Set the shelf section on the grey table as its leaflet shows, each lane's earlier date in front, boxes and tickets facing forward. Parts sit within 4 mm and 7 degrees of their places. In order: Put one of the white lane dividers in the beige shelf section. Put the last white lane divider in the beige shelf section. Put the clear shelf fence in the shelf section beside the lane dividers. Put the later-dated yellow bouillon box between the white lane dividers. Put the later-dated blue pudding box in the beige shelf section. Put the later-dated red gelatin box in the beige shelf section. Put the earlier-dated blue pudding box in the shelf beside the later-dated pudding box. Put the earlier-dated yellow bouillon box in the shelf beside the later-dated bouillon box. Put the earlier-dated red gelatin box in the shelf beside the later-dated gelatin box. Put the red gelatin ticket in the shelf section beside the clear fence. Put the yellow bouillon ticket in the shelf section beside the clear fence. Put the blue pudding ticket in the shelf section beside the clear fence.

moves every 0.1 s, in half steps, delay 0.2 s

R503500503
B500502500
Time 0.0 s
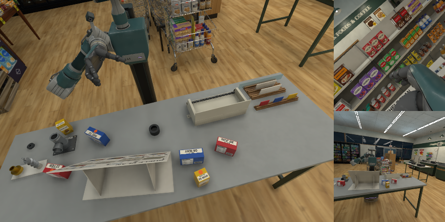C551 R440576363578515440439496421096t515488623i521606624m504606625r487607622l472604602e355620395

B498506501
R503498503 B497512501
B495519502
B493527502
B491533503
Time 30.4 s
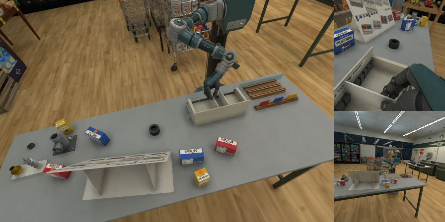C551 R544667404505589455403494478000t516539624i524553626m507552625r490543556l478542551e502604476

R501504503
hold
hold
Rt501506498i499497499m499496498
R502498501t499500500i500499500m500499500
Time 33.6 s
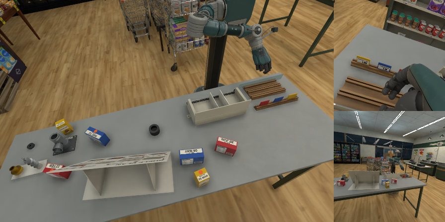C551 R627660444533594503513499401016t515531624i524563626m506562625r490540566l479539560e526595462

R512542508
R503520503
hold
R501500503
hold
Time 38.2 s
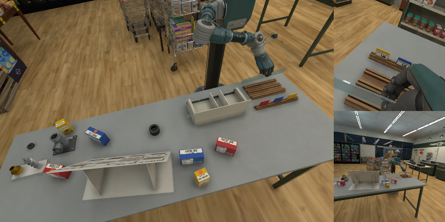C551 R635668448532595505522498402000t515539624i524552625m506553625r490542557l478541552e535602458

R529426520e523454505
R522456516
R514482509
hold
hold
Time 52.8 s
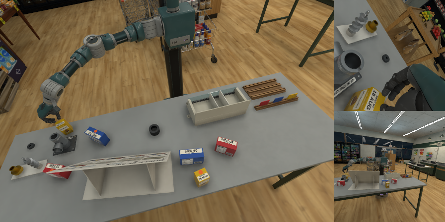C551 R326662378490598518413500451011t515534624i524560625m506560625r490540566l479539560e387605458

R505512504500494500500t500484500i500516500m500516500
R503514503500492500500t500482500i500518500m500517500
R503514503500492500500t500482500i500518500m500518500
R505512504500494500500t500486500i500514500m500514500
R505518504500496500500
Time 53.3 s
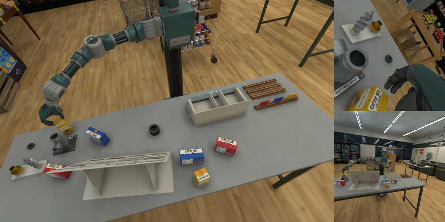C551 R326665377489598518415500447048t515515624i524579625m506579626r490540566l479539560e387606458

R503526505
R503530505
R503528503
R505516504
hold
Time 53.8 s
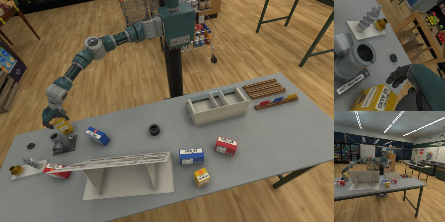C551 R326671377489598518416500445070t515504624i524590625m506590626r490540566l479539560e387608458

hold
R503498505
hold
hold
Rt500505500i500495500m500495500
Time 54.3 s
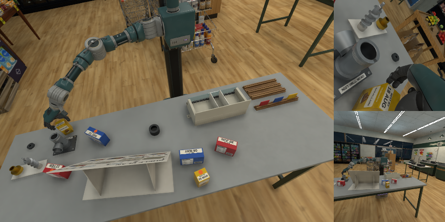C551 R326673377489598518416500445070t515504624i524590625m506590626r490540566l479539560e387609458

hold
Rt500505500i500495500m500495500
Rt500504500i500495500m500495500
Rt500504500i500495500m500495500
Rt500504500i500495500m500495500
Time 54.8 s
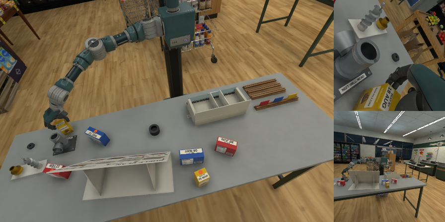C551 R326673377489598518416500445060t515509624i524585625m506585626r490540566l479539560e387609458

Rt500504500i500495500m500495500
Rt500504500i500495500m500494500
Rt500504500i500495500m500494500
Rt500499500i500499500m500498500
Rt501507499i500498500m500498499l500500499
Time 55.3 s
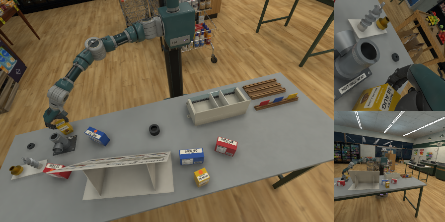C551 R326673377489598518416500445048t515514624i524577625m506577626r490540566l479539560e387609458

Rt501515498i500495499m500495498r500500497l500500497
Rt501520497i499492499m500492498
Rm500491497r500500497
Rt501519496i499489498m500489497r500500497l501501497
R504494506
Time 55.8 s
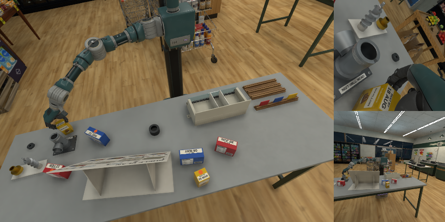C551 R326673377489598518416500445044t515517624i524576625m506576625r490540563l479539557e387609458

R504480506t501519497r500500497e504492495
R509464505r500501497l500500498
R530442505500498500500
R558428508500494500500i499491499r500501497l500500498
R594434509500484500500
R620454511500474500500
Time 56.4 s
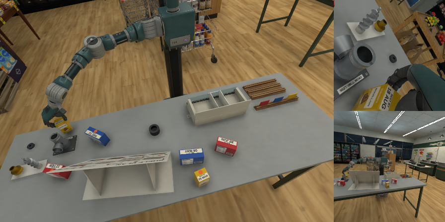C551 R328667377489598518417500445044t515516624i524575625m507575625r490540559l479540553e386606460

R635474512503466499500r500501499l500501499
R637484512503462499500
R635490512503460499500
R635490512501458498500r499501499l500501499
R633490511501456498500
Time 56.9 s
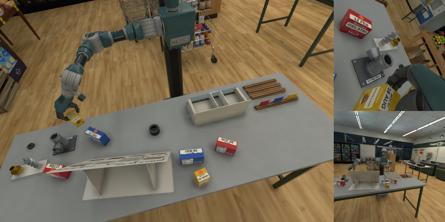C551 R356656379484598514431499428044t515516624i524576625m507575625r490541557l478541552e379608475

R630490513503452499500
R626492513503450497500
R624492513501450496500
R625490511501450498500
R625490511501448498500
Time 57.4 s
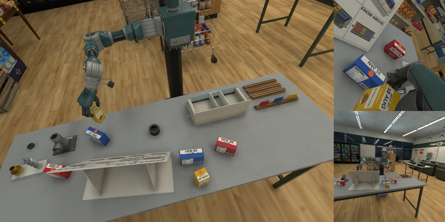C551 R387653382480598508463500407044t515516624i524576625m507575625r490542556l478542551e377610480

R623490510501448498500
R620490511501448498500
R620490513501446498500
R618490513501446498500
R616490512501446498500e514480471
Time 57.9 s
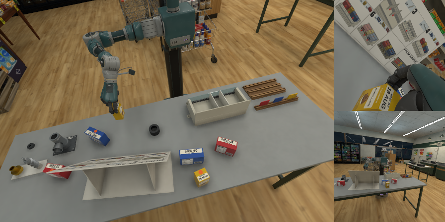C551 R417651384479598499507500400044t515516624i524576625m507575625r490542556l478542551e378609477

R618488511501446498500e516474463
R618486511499446497500e519472460
R618488513500448500500
R616488512500448500500
R616490510501448498500
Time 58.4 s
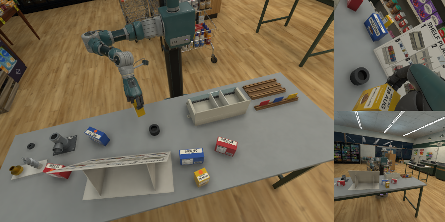C551 R446649386482598490551500414044t515516624i524576625m507575625r490542556l478542551e382603468

R616490510499448497500
R618488511499448497500e546470441
R620488511499450497500
R621488509501452498500
R623488510501452498500
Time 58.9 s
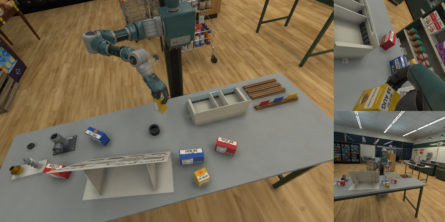C551 R476647388488598483584501446044t515516624i524576625m507575625r490542556l478542551e392597453

R623488510500454500500e576486434
R625488511498456499500e583486437
R627488511498456499500e591490439
R629488512501458498500e599498441
R630488513501462498500
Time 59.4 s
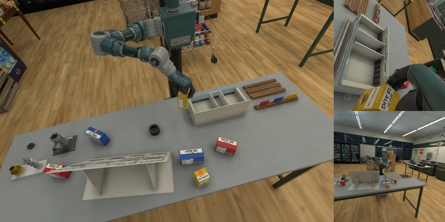C551 R506644390496598480599501484044t515516624i524576625m507575625r490542556l478542551e411591436

R633488511501464498500
R633492511498468499500t502519496i499490498m499491498r500501500e618512458
R624496513498478499500e613508469
R606502511498490499500e597504481
R569510507e560510490
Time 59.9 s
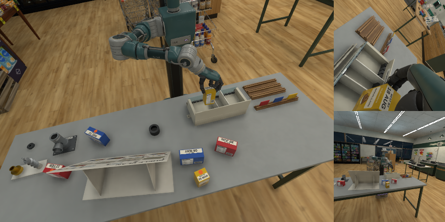C551 R539641392503598480599500517044t515516624i524576625m507575625r490542556l478542551e438592423

R532516504e529512495
R510512503e507510498
R501504503e503504499
Re503504499
R501498503500498500500
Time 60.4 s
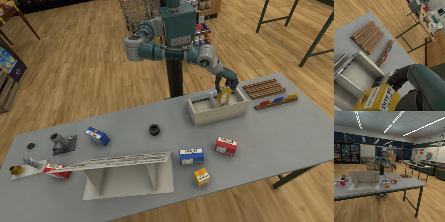C551 R555644394504598480598500522044t515516624i524575625m506575625r490543556l478542551e452593420

hold
hold
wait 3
R499500502
hold
R499500502
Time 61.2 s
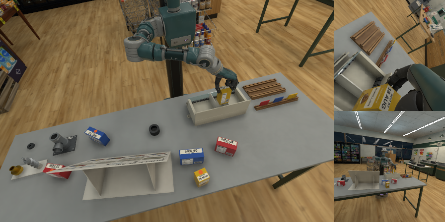C551 R555644394504598480597500522044t515516624i524575625m506575625r490543556l478542551e452594420

hold
hold
R500500506
R499504508499498502500
R499508508
R503514505
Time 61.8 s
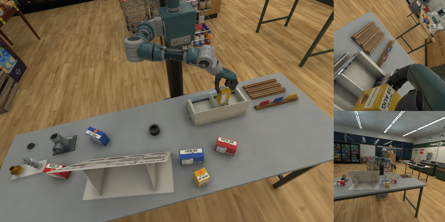C551 R554644394504598480597500523044t515516624i524575625m506575625r490543556l478542551e452594420

R501530503e501512498
R501550503e506520496
R499562502e504528495
R501562503t500519496
R501546503
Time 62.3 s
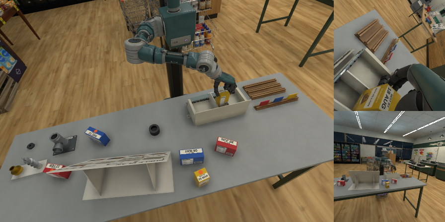C551 R554652394504598480597501523044t515516624i524575625m506575625r490543556l478542551e452596420

R501528504
R501510504
hold
hold
hold
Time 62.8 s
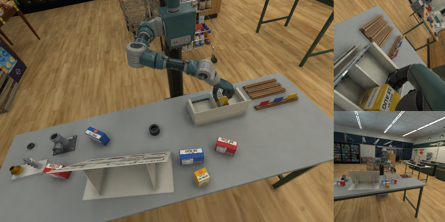C551 R554660394504598480597501523044t514516624i524575625m506575625r490543556l478542551e452601419

R501500503t501510499i500495499m500495499
R501498503t501500500i500500501m500499500
Rt500499500i500501500m500501500
R501496503t500499500i500502500m500502500
Rt500499500i500502500m500502500
R501494503t500498500i500503500m500503500
R501486503t500496500i500505500m500505500r500499504l500499503
R502472501t500497500
R494454492500504500500t500499500r500498507l501498506
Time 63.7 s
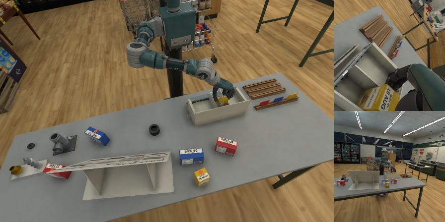C551 R554660394504598480597501523051t514512624i524579626m506579625r490543556l478542551e452601419

R485444476503508499500l501499503e492474504
R467448452506522496500t501501500r500500503l500500503e477478505
R453462430508538494500r500500502l500500502
R442476418511550491500r500500502
R443486416514554490500
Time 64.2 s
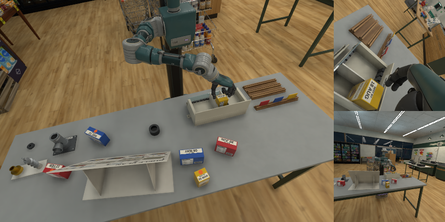C551 R550649388504598482599499513056t515511624i524582625m506583625r490541563l478540557e449596420

R445494422513558487500r500500502l501500501
R449498425511560485500r500499501e470488509
R449498429507562483500
R449498429506562483500l500499501
R451498432504562482500
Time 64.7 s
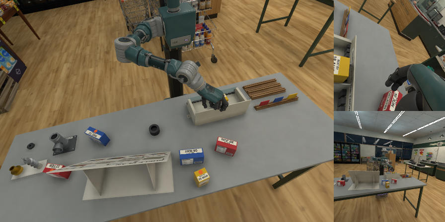C551 R536646367508599491593489464056t515511624i524582625m506583625r490540566l479540559e440595422

R449500431504562480500
R450498433500562481500
R450502433498562480500e504474506
R450504433495560482500e510484501
R451512432495560482500
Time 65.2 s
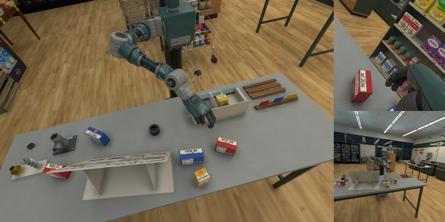C551 R523646349519597487558478422056t515511624i524582625m506583625r490540566l478539559e436590424

R449524429495558484500
R451540432494554486500
R461556445493546489500
R472566462492536491500
R485558481495520496500e519546487
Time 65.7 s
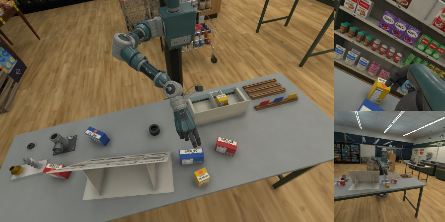C551 R510652330523593472511469405056t515511624i524582625m506583625r490540566l478539559e438592423

R496540494e515526492
R501516503
R501506504
hold
R501500503500502500500
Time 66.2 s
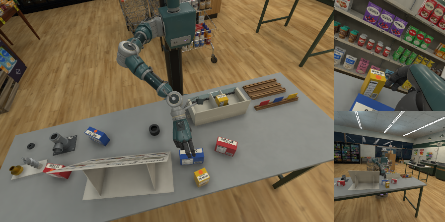C551 R508662326522592467499466406056t515511624i524582625m506583625r490540566l478539559e441600421

hold
hold
hold
R502516501t500496500i500504500m500504500
R503536499
R503556499500498500500
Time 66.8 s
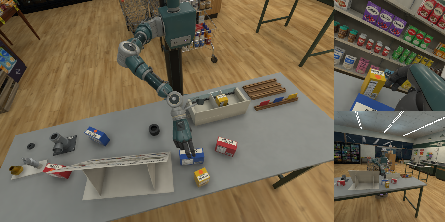C551 R507663326521592467498466406056t515511624i524582625m506583625r490540566l478539559e441601421

R502558501
R503552503e514534496
R503540505e514524496
R503522505
hold
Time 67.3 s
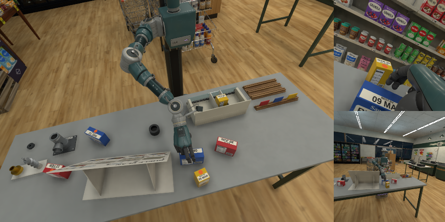C551 R508675325522592467498467406063t515507624i524586625m506586625r490540566l478539559e443609420

hold
R499498502
hold
Rt500506500i500495500m500495500
hold
Rt500506500i500495500m500495500
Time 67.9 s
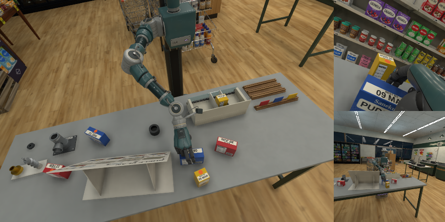C551 R508678325522592467498466406063t515507624i524586625m506586625r490540566l478539559e444610420

Rt500505500i500495500m500495500
Rt500504500i500495500m500495500
Rt500504500i500495500m500495500
Rt500504500i500495500m500495500
Rt500504500i500495500m500495500
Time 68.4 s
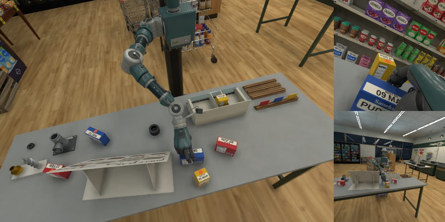C551 R508678325522592467498466406047t515516624i524578625m506578625r490540566l478539559e444610420

Rt500503500i500499500m500498500
Rt501510498i499496499m500496498r500501498l501501498
Rt501517497i499493499m500493498r500500497
Rt501519496i499491498m500492497l501500497
Rt501519496i499490498m500490497r500500497l500500498
Rr500500497l500500498
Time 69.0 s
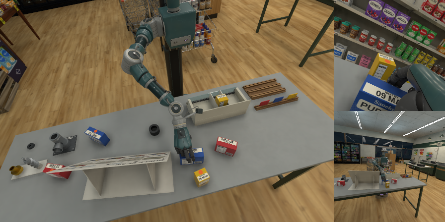C551 R508678325522592467498466406042t515518624i523575625m506575625r490540564l479540558e444610420

Rl501500498
Rm500491498r500500497l501501498
hold
R501496503r500501497l500500498
R501484503l500500498
R503464505
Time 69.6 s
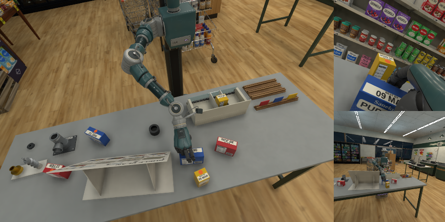C551 R508678325522592467498467406040t515519624i523574625m506574625r490540559l479540554e444610420

R508436520
R518416543498496499500r500501499l500501499
R529412574500494500500e466436514
R537420600500492500500
R546432618502490501500r499501499l500501499
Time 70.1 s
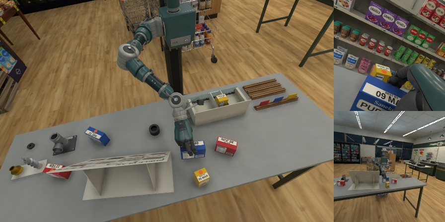C551 R510665330522591466500466406040t515518624i523574625m506574625r490541557l479541552e440604421

R550442625502488501500e474458517
R550446625502488501500e484454516
R549448627502488501500e491458514
R551448628502490501500e498462512
R549450627502490501500e507460511
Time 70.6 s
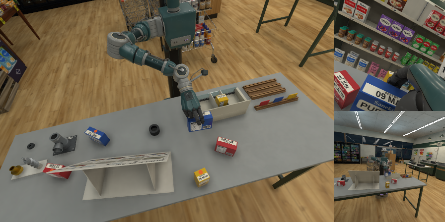C551 R520649359525592469508466406040t515519624i523574625m506574625r490542556l478542551e432590425

R547460616502492501500
R540472599502494501500
R527494565
R514506534
R506510513
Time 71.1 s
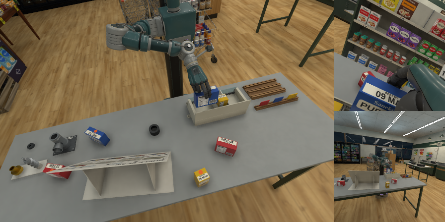C551 R531639387527592471514466407040t515519624i523574625m506574625r490542556l478542551e433582427

hold
hold
hold
R503506503501498503500
R503516503
R501536503e511514493
